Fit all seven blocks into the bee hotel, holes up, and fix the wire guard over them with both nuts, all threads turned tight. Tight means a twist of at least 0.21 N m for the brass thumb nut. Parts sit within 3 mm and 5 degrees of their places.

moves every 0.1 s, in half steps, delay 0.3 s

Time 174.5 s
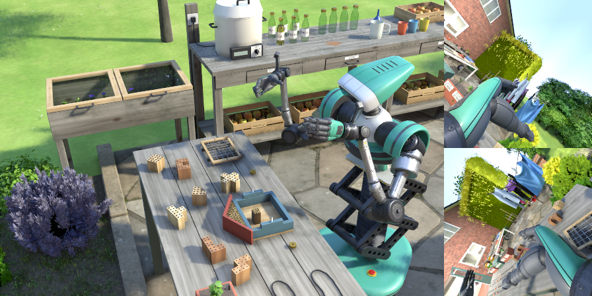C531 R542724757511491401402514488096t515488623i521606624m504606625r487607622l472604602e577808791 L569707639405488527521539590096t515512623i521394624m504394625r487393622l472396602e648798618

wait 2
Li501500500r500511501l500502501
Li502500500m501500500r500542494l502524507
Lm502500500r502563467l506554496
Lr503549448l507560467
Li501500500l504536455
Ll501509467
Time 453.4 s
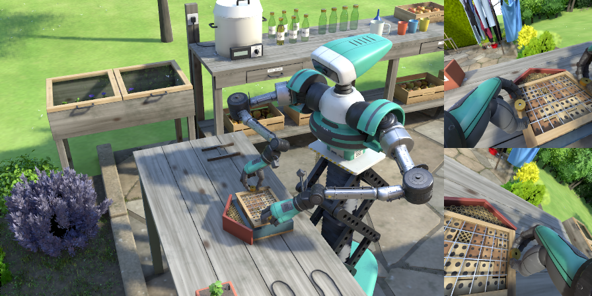C531 R518791655499600500400499506022t516527625i524564626m506564625r489542556l478542551e507734730 L536791607478587545595508532052t516487624i524420626m507420625r490460566l479461559e652738577

R499502499500390500500t500495500i500506500m500505500r500499502l500499501
R500500500499386499500r500499504l500499503e511470606
R500500500499388499500t499498499i499503499l501498506
R500500500500392497500r500499506l501499504
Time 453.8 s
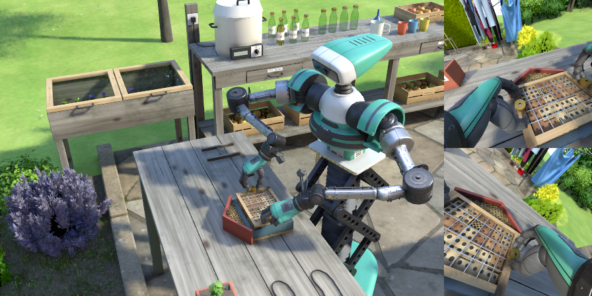C531 R518791655500600501410500456027t516525625i524567626m506567625r489542556l478542551e506729745 L536791607478587545595508531052t516487624i524420626m507420625r490460566l479461559e652738577

R499502499501402499500t500501500e509472538
R497498497499412499500r500499505l500500502
R499498499499418499500r500500502
R499500499499420499500r500500502 Lt492502500
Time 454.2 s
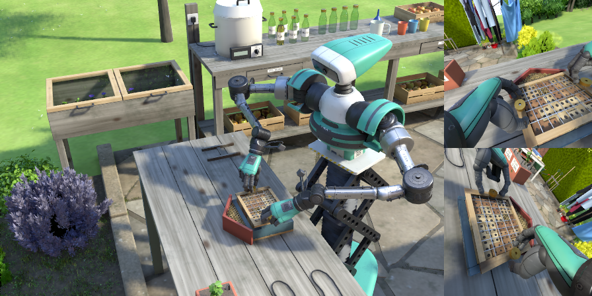C531 R518791655500600501467501406033t515522624i523571625m506570625r490541562l478540556e509724759 L536791607478587545595508531052t516487624i524420626m507420625r490460566l479461559e652738577

R498498496499420499500l501500502
R498498496500414497500e492534469
R500500497500402497500
R501500499500392497500l500499501
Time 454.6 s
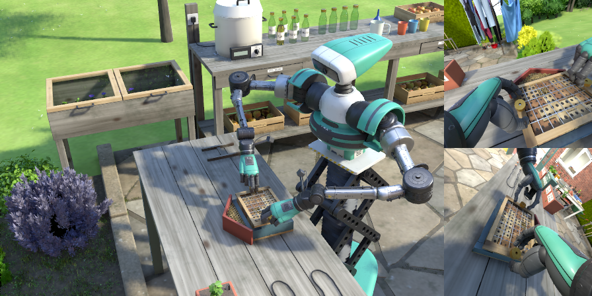C531 R518791655499600501524501403033t515523624i523571625m506570625r490540566l478540558e508723758 L536791607478587545595508531051t516486624i524420626m507420625r490460566l479461559e652738577

R501498499499388499500
R500500500500386500500e494510401
R499500499501388499500
R499500499503398500500
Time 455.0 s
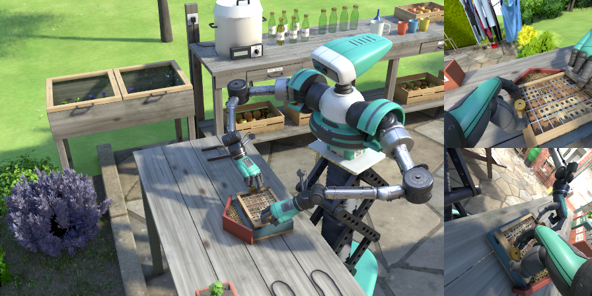C531 R518791655500600500581500442033t515523624i523571625m506570625r490540566l478539560e506730745 L536791607478587545595508531052t516487625i524420626m507420625r490460566l479461559e652738577

R499502499501424501500e506488430
R497500500501454501500
R497500500501480501500
hold
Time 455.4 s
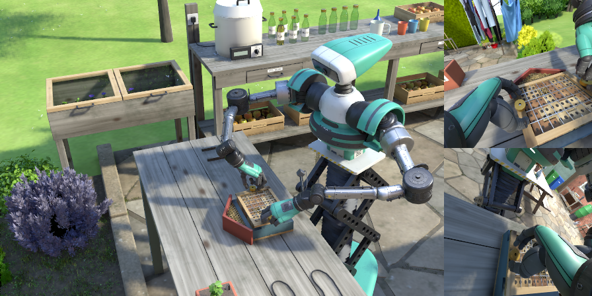C531 R519791655501600500599499513033t515523624i523571625m506570625r490540566l478539560e507730727 L536791607478587545595508531052t516487625i524420626m507420625r490460566l479461559e652738577

hold
hold
R497502497t500504500i500496500m500496500
R494504498t500505500
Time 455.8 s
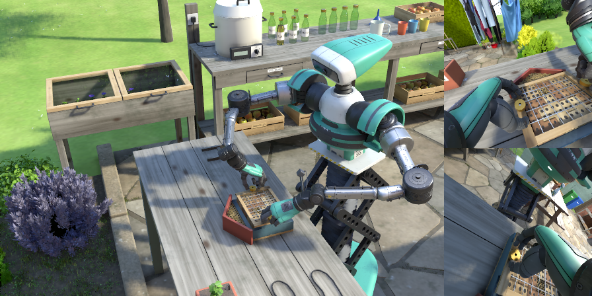C531 R518791655500600500596500526033t515523624i523571625m506570625r490540566l478539560e507729724 L536791607478587545595508531052t516486625i524420626m507420625r490460566l479461559e652738577

Ri500496500m500496500
Rt499504500i500496500m500496500
Rt499504500i500496500m500496500
R499500499500502500500t500501500i500496500m500501500
R499500499500516500500t500499500i500495500
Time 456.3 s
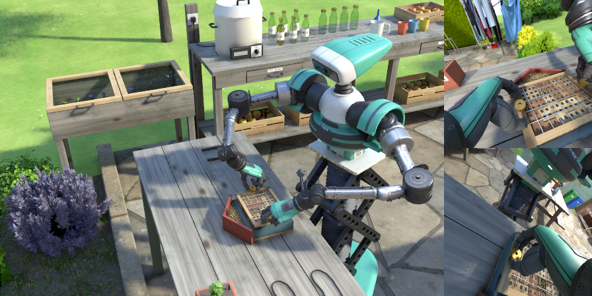C531 R518791655500600500597500526023t515528624i523566625m506566625r490540566l478539560e507729724 L536791607478587545595508531052t516486625i524420626m507420625r490460566l479461559e652738577

R500502497500534500500t500505499i500499500m500497499 Lt492503499
R500502497500566500500t501510498i499498499m500494499r500500497l501501498e494500558
R500502497500594500500t501507498m500496499
R499502499499608501500t501508498i499496499r500500497l501500497e498490599
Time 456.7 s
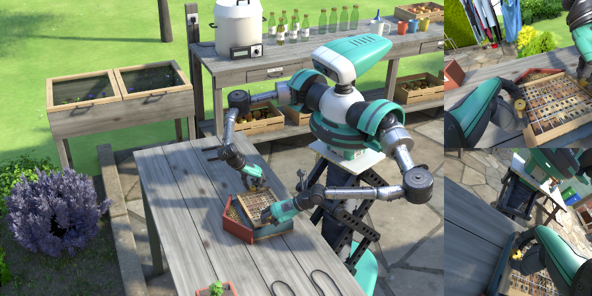C531 R518791655500600500599500515022t515528625i524563626m506566625r490540566l478539560e507730727 L536791607478587545595508531052t516486624i524420626m507420625r490460566l479461559e652738577

R499502499499612501500m500496499r500500497l501500498
R497502497500612500500t500508498m500496499l501500498 Lt493502500
R497502497499610499500t500509497i499495498m500495498r500500497l500500498e512478580
R497502497497600500500t500511497i499494498l500500498
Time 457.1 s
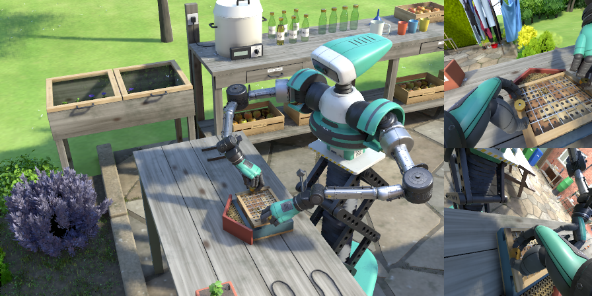C531 R518791655499600501584501446021t515529624i524564626m506566625r490540562l479539557e506728745 L536791607478587545595508531052t515487624i524420626m507420625r490460566l479461559e652738577

R497502497499588501500m500495498r500501497l500500498
R497502497500582500500r500501497l500501498
R496502496500582500500l500501498
R496502496500582500500
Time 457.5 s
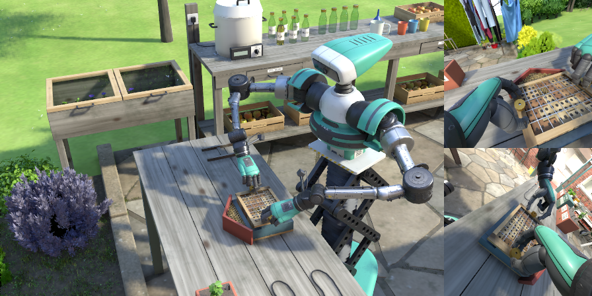C531 R518791655500600500528500404020t515529624i524564625m506565625r490540559l479540554e508723758 L536791607478587545595508531051t516486624i524420626m507420625r490460566l479461559e652738577

R494502498499586501500r500501499l500501499
R494502498499596501500
R494500498499606501500
R494500498499610501500r500501499l500501499
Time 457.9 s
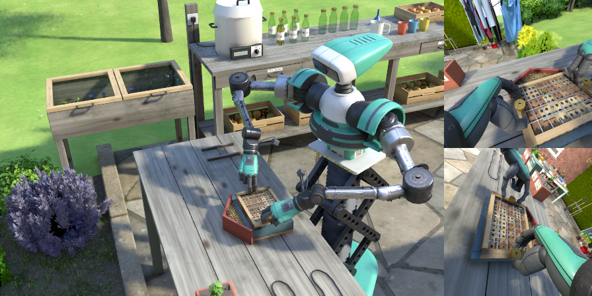C531 R518791655500600501471501404020t515529624i524564625m506565625r490541557l478541552e509724759 L536791607478587545595508531051t516486624i524420626m507420625r490460566l479461559e652738577

R494500498499612501500e488526402
R494500498500612500500
R494500498501602501500e502524398
R497500497501576501500
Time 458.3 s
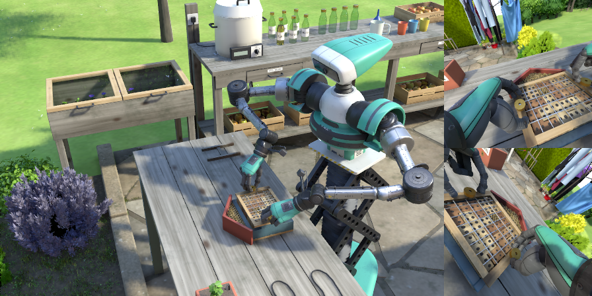C531 R518791655500600499413500451020t515529624i524563625m506565625r490542556l478542551e506730745 L536791607478587545595508532051t516486624i524420626m507420625r490460566l479461559e652738577

R499500499501548501500
R497500500
hold
Rt503512497i499497499r499501500
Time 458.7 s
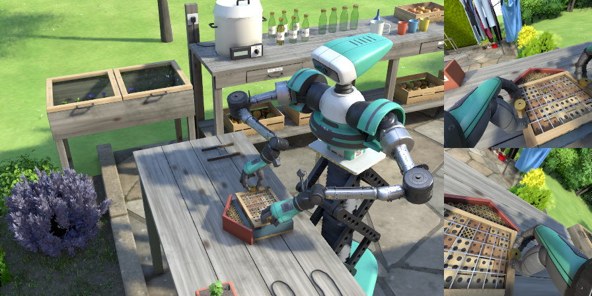C531 R518792655500600499400500505020t514528624i524563625m506564625r490542556l478542551e507735730 L536791607478587545595508532052t516487624i524420626m507420625r490460566l479461559e652738577

hold
Rt501507498i500498499m500497499 Lt492502501
R499498499t499501500i500499500m500499500r501499500
R499498499501494499500t499499500i500501500m500501500
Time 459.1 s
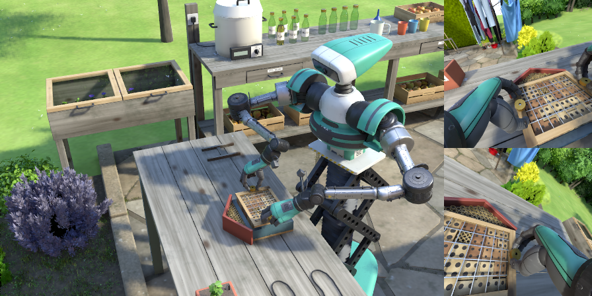C531 R518792655500600500400500508020t515528624i524563625m506564625r490543556l478542551e507735729 L536791607478587545595508531052t516486624i524420626m507420625r490460566l479461559e652738577

R497498497501480499500t499499500m500502500
R497498500500456500500t500498500i500502500m500502500 Lt492503499
R497500500500424500500t500498500i500503500m500503500e493472568
R499500499501400499500t500497500i500506500m500504500r500499502l501498502
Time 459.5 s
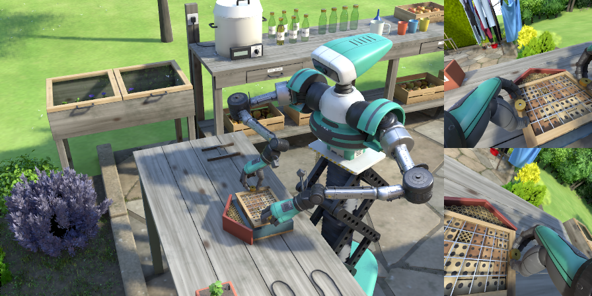C531 R518791655500600500400500502024t514526625i524564625m506566625r491542556l478542551e507734730 L536791607478587545595508531051t516486625i524420626m507420625r490460566l479461559e652738577

R499502499501390499500t500497499r500499503l500499503
R500500500499388499500r499499507l500499503e513476600
R500500500499388499500t501500500l501498504 Lt492503499
R500500500500394497500l501498504e514470557
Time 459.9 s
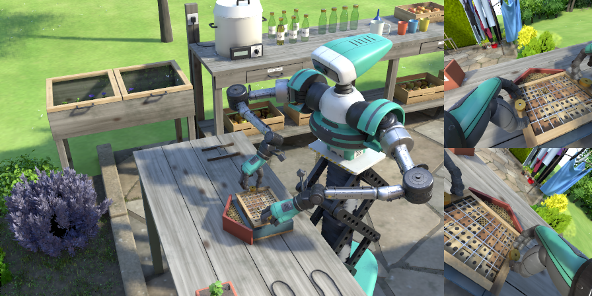C531 R518791655500600501418500442032t514523624i524569625m506570625r491541558l478541553e506729747 L536791607478587545595508531052t516487625i524420626m507420625r490460566l479461559e652738577

R499502499500404497500r500500502
R499500499499414499500r500500502l500500502e502472513
R499500499499418499500r500500502l500500502
R497498497499420499500
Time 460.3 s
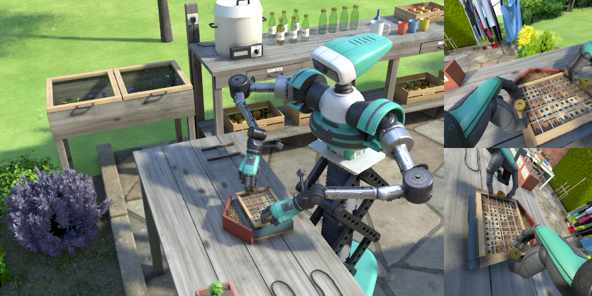C531 R518791655500600501479501402033t515522624i524570625m506570625r490541564l479539557e509724759 L536791607478587545595508531052t516487624i524420626m507420625r490460566l479461559e652738577

R498496496500420497500e494520479
R500498497500412497500e494544465
R501500499500398497500 Lt492503500
R501502499499390499500
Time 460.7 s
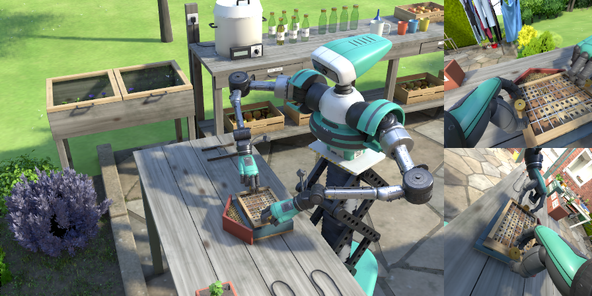C531 R518791655499600501535501406033t515523624i524570625m506570625r490541566l478539559e508723757 L536791607478587545595508532052t516487624i524420626m507420625r490460566l479461559e652738577

R500500497499388499500
R499500499500388500500e495506400
R500500500501388501500
R497498500501406501500
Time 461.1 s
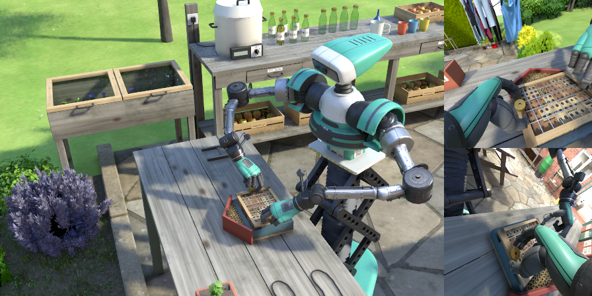C531 R518791655500600499590500456033t515523624i524570625m506570625r490541566l478539559e506731743 L536791607478587545595508531052t516487624i524420626m507420625r490460566l479461559e652738577

R497500500503432500500e506486436
R497500500501462501500
R499500499501484501500
hold
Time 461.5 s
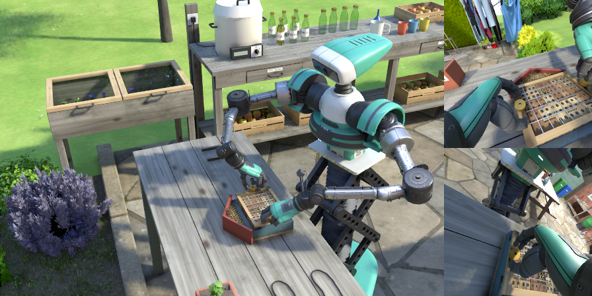C531 R518791655501600499598499520033t515523624i524570625m506570625r490541566l478539559e507730726 L536791607478587545595508532052t516487624i524420626m507420625r490460566l479461559e652738577

Lt492502500
hold
R499502499t500505500i500496500m500495500
R499504499
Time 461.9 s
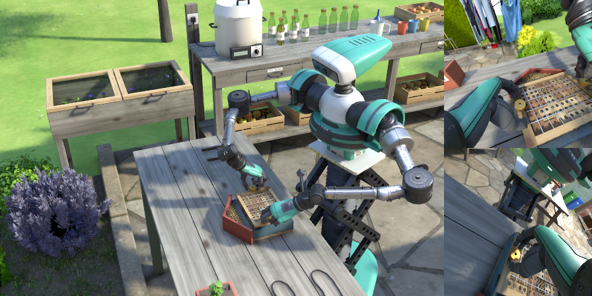C531 R518791655501600500596499527033t515523624i524570625m506570625r490541566l478539559e507729724 L536791607478587545595508531052t516487624i524420626m507420625r490460566l479461559e652738577

Rt500505500i500496500m500495500
Rt500504500i500496500m500495500
R500502500t500499500i500496500m500495500
Ri500496500m500501500
R499502499500510500500i500495500
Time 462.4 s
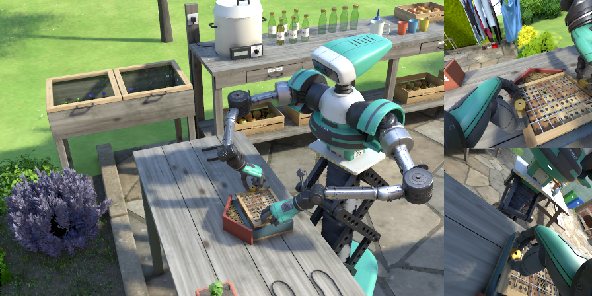C531 R518791655500600500596500527023t515527625i524565625m506565625r490541566l478539559e507729724 L536791607478587545595508531052t516487625i524420626m507420625r490460566l479461559e652738577

R499502499500526500500t500504499i499500500m500498499
R499500499500554500500t500508499i499498499m500495499r500500499
R499502499500584500500m500495499r500500497l501501497e493498577 Lt492503499
R499502499500604500500t501508499i500496499m500495499
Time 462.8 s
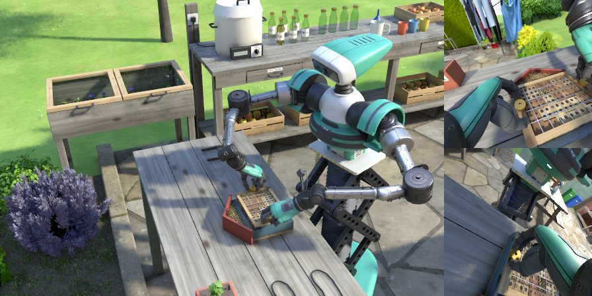C531 R518791655500600500598500519023t515526624i524563626m506565625r490541566l478539559e507729726 L536791607478587545595508531051t516486625i524420626m507420625r490460566l479461559e652738577

R499500499499612501500t501508498m500495498r500500497e501486599
R499502499499612501500t501509498i499495499m499494498r500500497l500500498
R497502497499612501500t501510497i499495498m499493497l500500498 Lt492503500
R497502497500606500500t502511497r500500497l500501498
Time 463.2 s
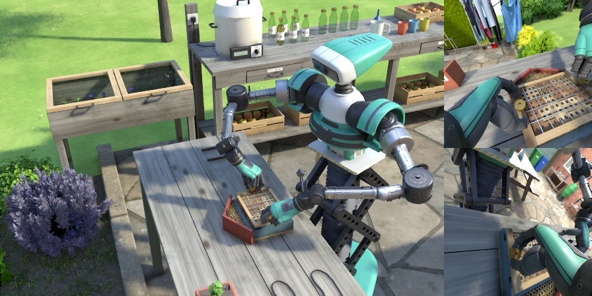C531 R518791655500600501588501453020t515528625i524563625m507564626r490541563l479540556e506728743 L536791607478587545595508531052t516487624i524420626m507420625r490460566l479461559e652738577

R496502499499594499500t501511497l501501498e510472549
R496502499497584500500r500501497l500501498
R499502499499580501500e507498522
R499502499500582500500
